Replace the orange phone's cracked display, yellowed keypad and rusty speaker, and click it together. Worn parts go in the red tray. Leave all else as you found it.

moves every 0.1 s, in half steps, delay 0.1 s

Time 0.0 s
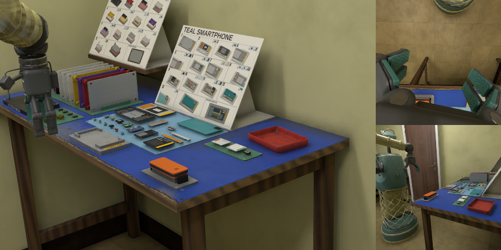C518 R408614600500600500465500594112e409528483

hold
B503500500
B510500500
B519500500
B529500500
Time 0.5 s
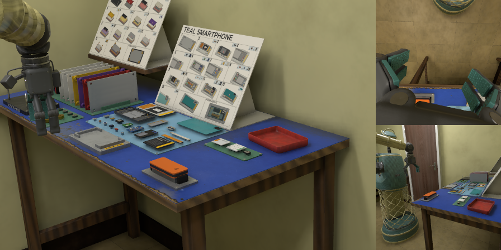C518 R410613601500600500465500594112e411528483

B538500500
B546500500
B553500500
B560500500
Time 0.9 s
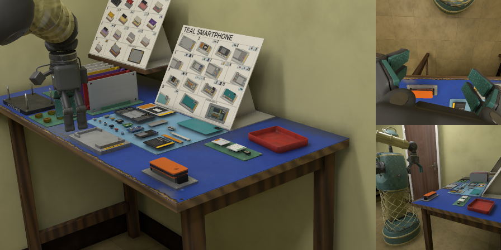C518 R429614608500600500465500594112e431528491

B565500501
B567500501
B569500500
B569500500
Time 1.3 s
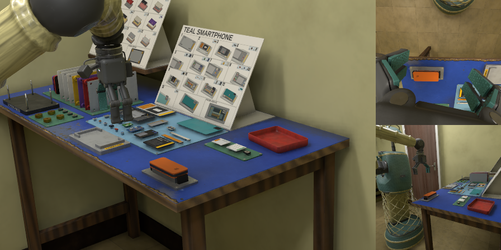C518 R456614619500600500465500594112e458528501

B568500500
B565500500
B560500500
B554500501
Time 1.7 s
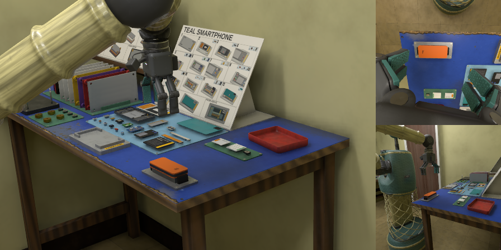C518 R483614629500600500465500594112e484528511

B548500501
B540500500
B531500500
B521500500
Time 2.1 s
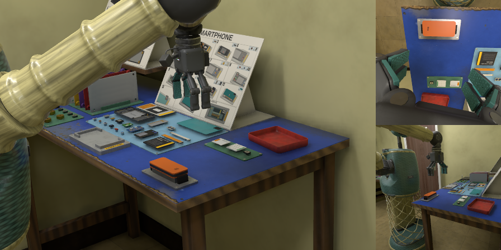C518 R499614635500600500465500594112e500528518

B511500500
hold
hold
hold
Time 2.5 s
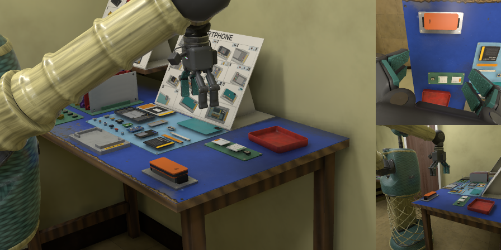C518 R501614636500600500465500594112e503528519

hold
R491504498500514500500
R483506492500528500500
R477508487500534500500
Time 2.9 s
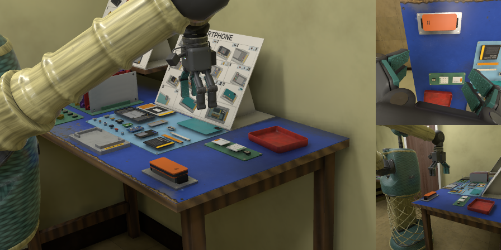C518 R500614636500600500472500596112e503527519

R474510484500534500500
R474512484500534500500
R474512484500534500500
R475510486500532500500
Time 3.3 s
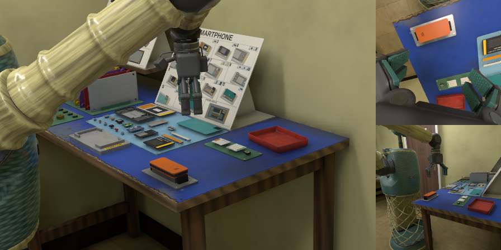C518 R494617632500600501501499600112e499523517

R475512483500532500500
R475514483499534501500
R476514484500534500500
R478516486500534500500
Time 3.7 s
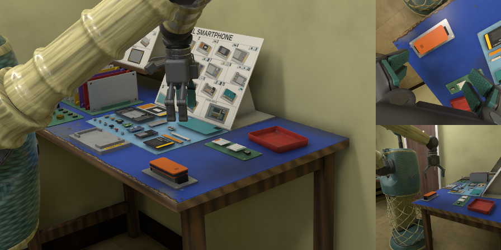C518 R489620629500600500523500597112e497520516

R478516486500534500500
R481518485500532500500
R481518485500532500500
R481520485499534501500
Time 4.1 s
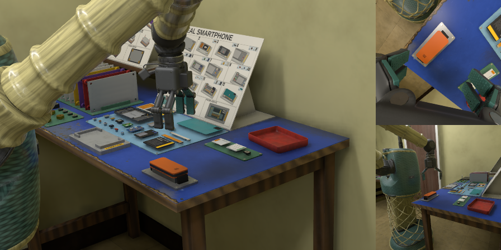C518 R484624625500600500549499587112e494516516

R482522487499534501500
R482524487500534500500e486482509
R485528487500534500500e488482511
R493530493500532500500
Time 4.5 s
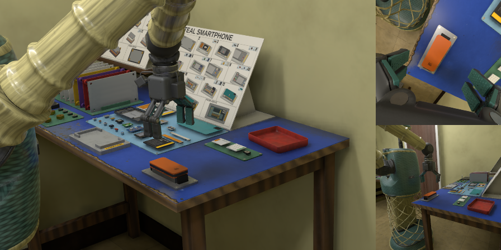C518 R481629622500600500570500572112e492513518

R500532500500530500500
R502528504500522500500
R501520501500514500500
R501510501
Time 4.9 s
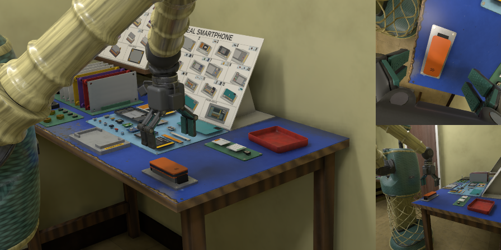C518 R481635622500600500581500559112e492512522

hold
hold
hold
R491508498500500500460
R486518495500498500460
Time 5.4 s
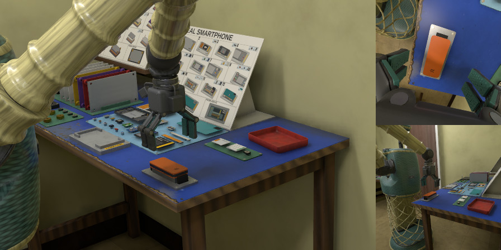C518 R481636622500600500581500558112e492513522

R487530496500498500460
R496540499500500500460
R500536500500500500460
R500526500
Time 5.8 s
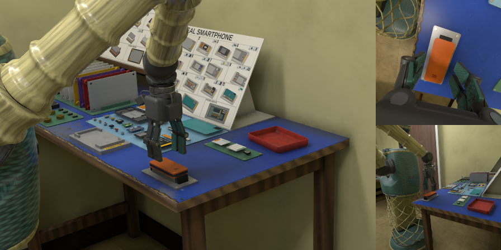C518 R479643622500600500581500559057e495515526

R499520499
R500518500
R501512501
hold
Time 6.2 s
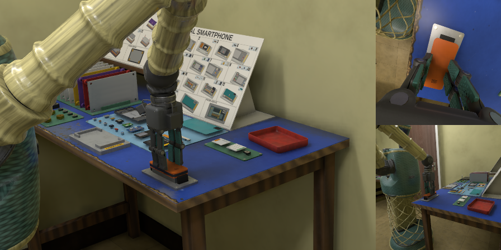C518 R479646621500600500581500559036e496516527

hold
R500502500
R500498500500500500518
hold
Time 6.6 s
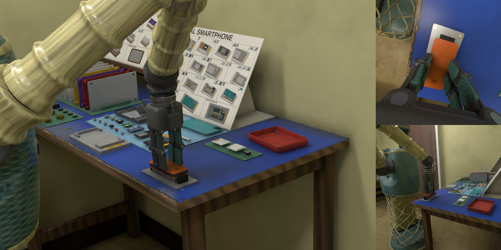C518 R479646621500600500581500559036e496516527

R499498501
R499498501
hold
hold
hold
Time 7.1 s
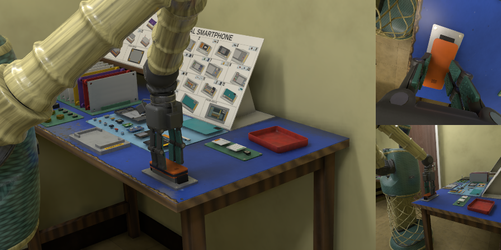C518 R479646622500600500581500559055e496516527

hold
R500500500
R500504500
R500510500
hold
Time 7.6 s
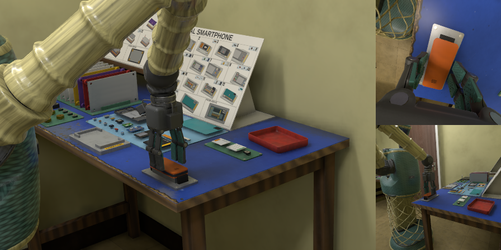C518 R479647621500600500581500559054e496516527

hold
hold
hold
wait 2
R500500503
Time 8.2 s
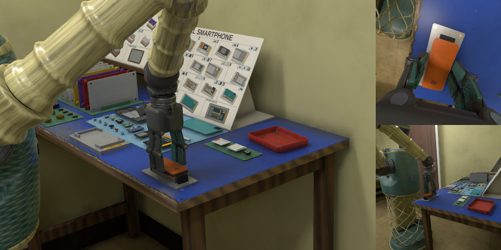C518 R479647621500600500581500559054e496516528

hold
hold
hold
R500500500500500500484
R500500500
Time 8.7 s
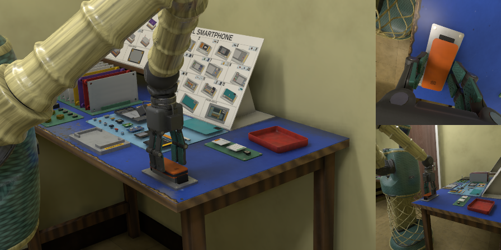C518 R479647622500600500581500559054e496516528

hold
hold
R500498500
R500494500
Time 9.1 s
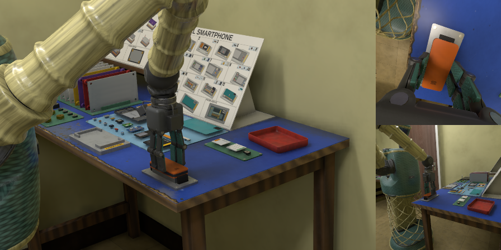C518 R479647622500600500581500559048e496516528

R500490500
R500492500
R500494500
R499494501
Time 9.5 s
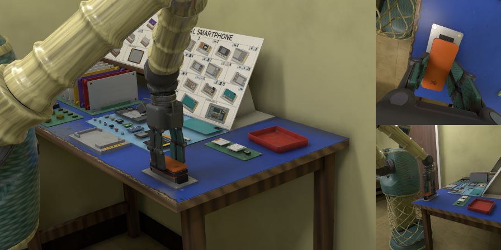C518 R479646622500600500581500559047e495516527

R499494501
R500488500
R500482506
R509484541
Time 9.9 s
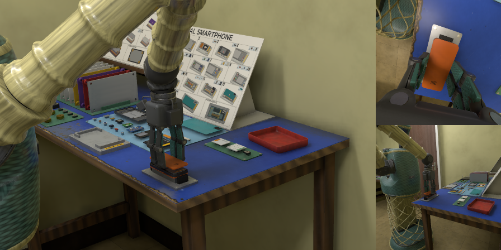C518 R479643622500600500581500559047e495515526

R519490581
R524498605e508510590
R524502605
R522518598
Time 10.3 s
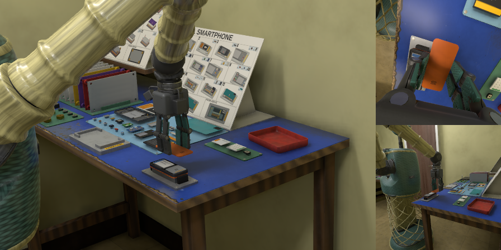C518 R484642642499600499581501559047e497517543

R520538585
R515554559
R507556528
R502542507
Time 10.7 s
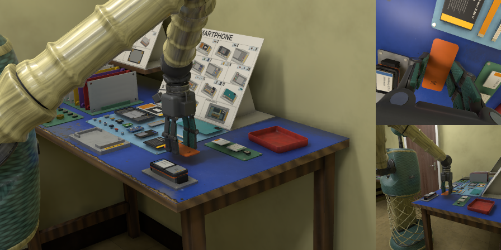C518 R487652655499600499581501559047e500525557

R500526500
R500512500
hold
hold
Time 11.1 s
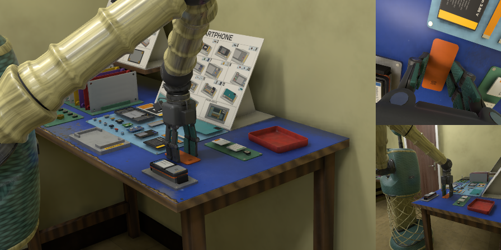C518 R487655655500600500581500559047e501527558

hold
hold
R500502500500500500510
R500502500500500500506
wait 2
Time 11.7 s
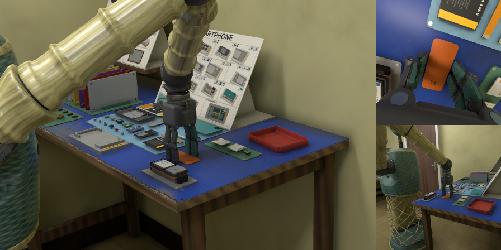C518 R488656655500600500581500559055e501527558

R500500500
hold
R500498500
R500486500503500503500
R500470497507500507500
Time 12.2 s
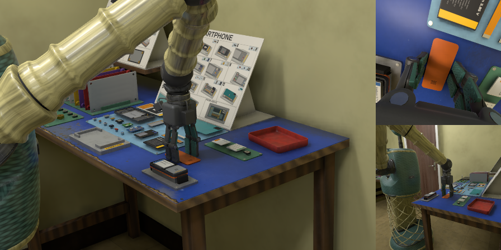C518 R488654655499600501581500559054e501527557

R499444486515500511500
R498424472521500516488e512496387
R494430444522500517500
R489448420522500517500
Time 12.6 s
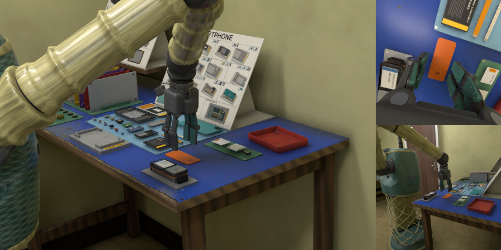C518 R487642650491599512581500559044e503526543

R486470404522500517500e500520339
R486488399522498517500e489524345
R485498403522498517500e487540346
R486502407521500519500e487562346
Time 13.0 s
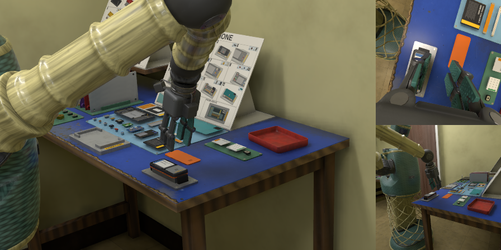C518 R484637628478593531581499559042e501532501

R492508428518500516500
R494514459513500512500
R496514486
R499508499500500503500
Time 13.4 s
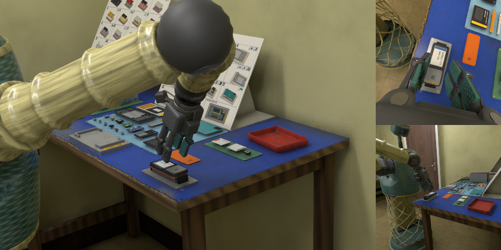C518 R482639617471587540581500559042e500543483

R500502500
hold
hold
R499508501
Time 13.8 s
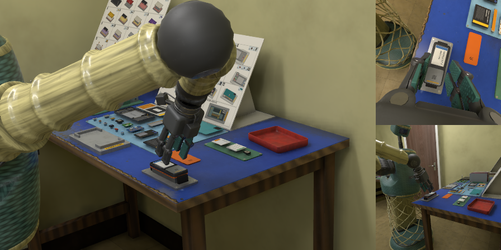C518 R482639617471587540581500559042e500543483

R500522500
R500530500
R500526500
R497516500
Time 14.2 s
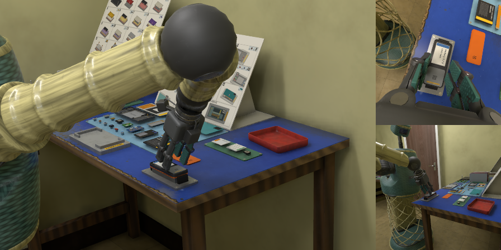C518 R482645617470587540581500559042e502545484

hold
hold
R500504500500500500493
hold
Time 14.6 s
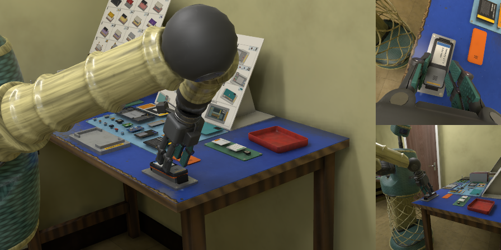C518 R482645617471587540581500559041e502545484

hold
R499500501
R499496501501500501494
R499492501
R500490500500500500500
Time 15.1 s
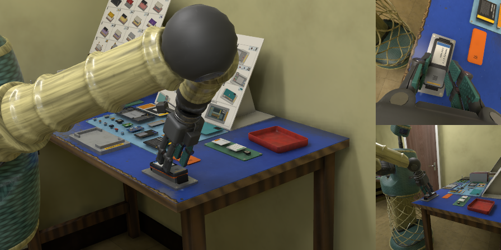C518 R482644617471586541581500559040e501546484

R500492500
R499494501
R496494504
R492492512
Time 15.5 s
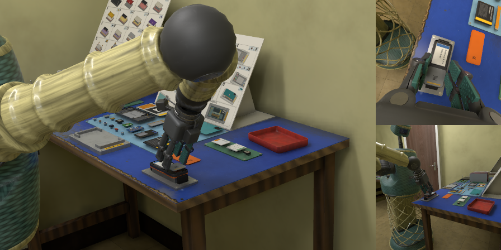C518 R482643617471587541581500559040e501545484

R483494525
R470496540
R466502544
R468508541
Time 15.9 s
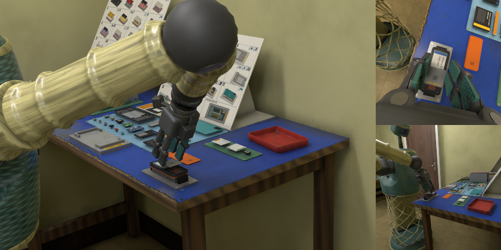C518 R478642623471587540581500559040e503541493

R479512527
R492512512e505494521
R499508501
R500504500
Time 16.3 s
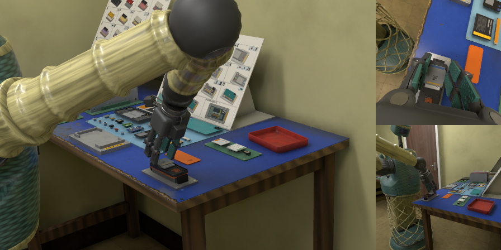C518 R474644628471587540581500559040e505539498

hold
hold
R500500500
R499498501500500500510
R499498501500500500504
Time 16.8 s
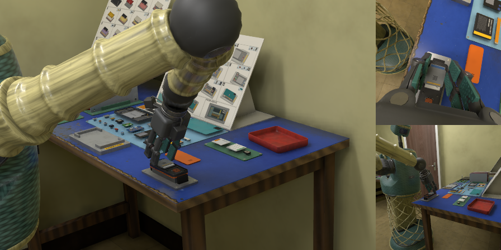C518 R474644628471587541581500559042e505539499

hold
R500500500
R500498500
R499492501497500497500
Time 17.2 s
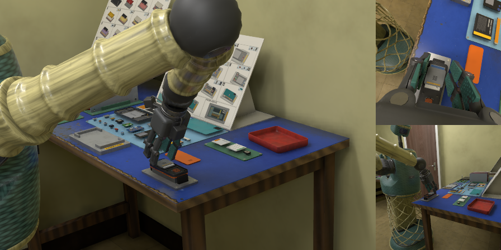C518 R474644628471587541581500559044e504539498

R499486501491500495500
R503486497484500488500
R509490490478500483510
R512498484475500480500
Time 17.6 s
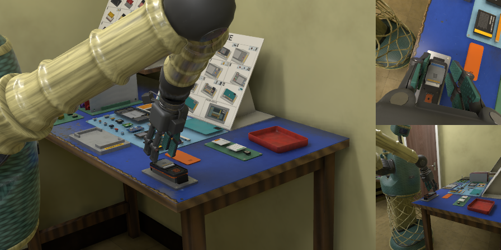C518 R475642627478592531581500559044e501530505

R512502484472500480500
R513504485472500480500
R513504485473500479500
R511504485473500479500e463440577
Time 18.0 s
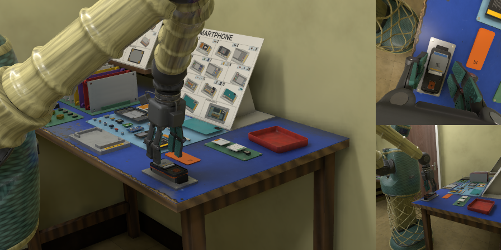C518 R478642624491599512581500559054e495516518

R509506487475500480500e463446577
R505504494484500488500e476468551
hold
hold
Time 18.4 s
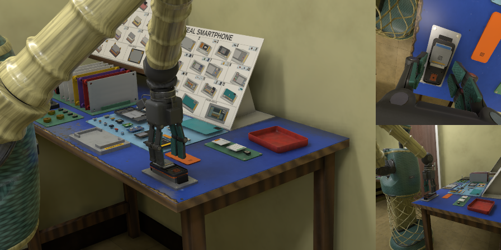C518 R479643622500600500581500559054e490509529

hold
hold
hold
hold
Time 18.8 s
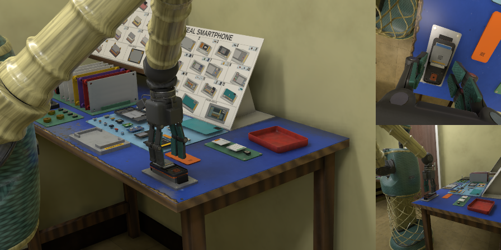C518 R479643622500600500581500559054e490509529

R497500500
hold
hold
hold
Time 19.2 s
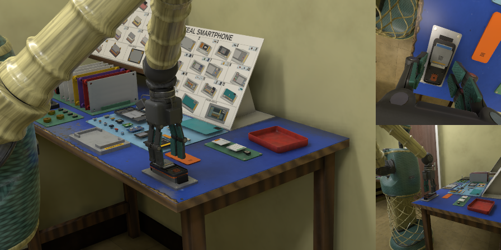C518 R479643622500600500581500559054e490509529

R500514500
R500528500
R500528500
R500518500
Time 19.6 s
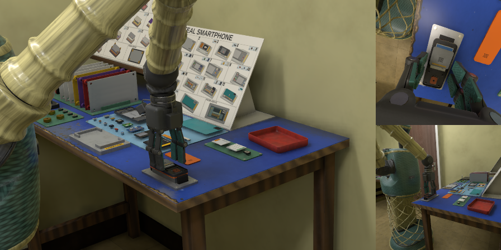C518 R479648622500600500581500559054e492511532

hold
R500504500
hold
hold
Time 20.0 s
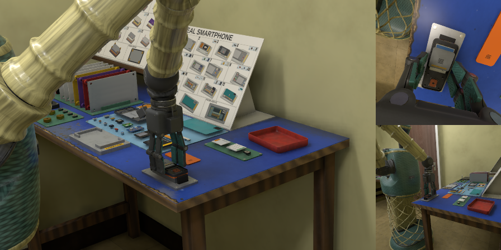C518 R479649622500600500581500559054e492511532

hold
hold
R500498500
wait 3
R500500500500500500484
hold
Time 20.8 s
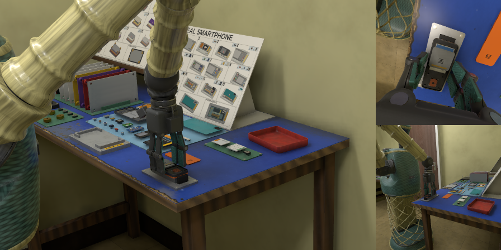C518 R479649622500600500581500559054e492511532

hold
hold
R500496500
R500490500
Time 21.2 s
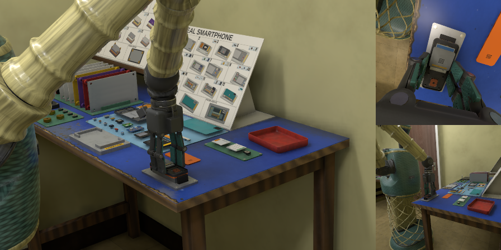C518 R479649621500600500581500559047e492511532

R500486500
R500490500
R499494501
R500494503
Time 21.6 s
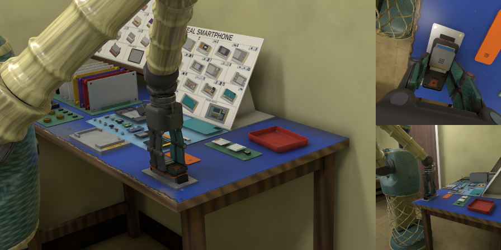C518 R479647622500600500581500559047e491511531

R500490500
R500486500
R518484500
R553488504
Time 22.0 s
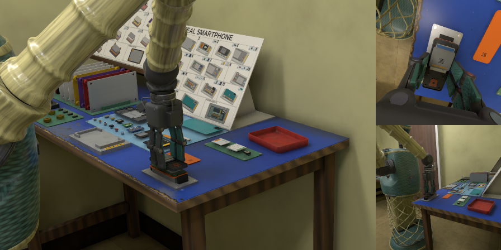C518 R481644622500600500581500559047e491510529

R580494507
R595498507e520526483
R595510507
R592526508499500499500
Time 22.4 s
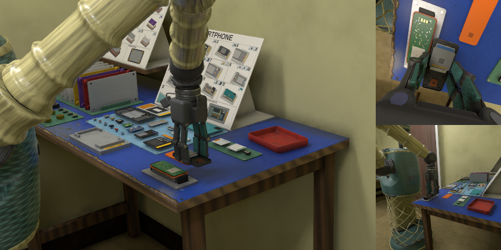C518 R497643623499600500581500559047e495515525

R571542505
R536548502
R507540501
R496526502
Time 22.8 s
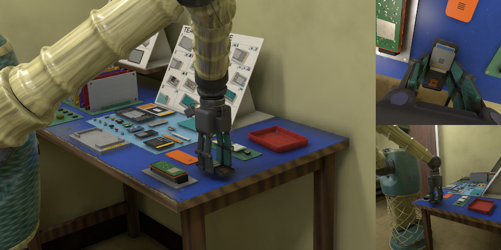C518 R509652623499600500581501559047e500523526

R497514500
R500506500
hold
hold
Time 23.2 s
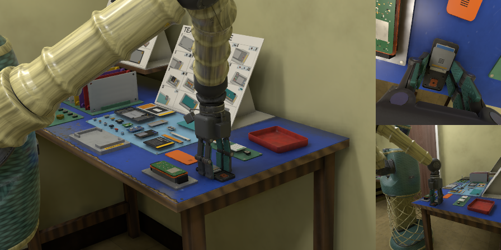C518 R509655623500600500581500559047e501524528

R499500501500500500510
R497500500500500500507
hold
R500500500
R500498500
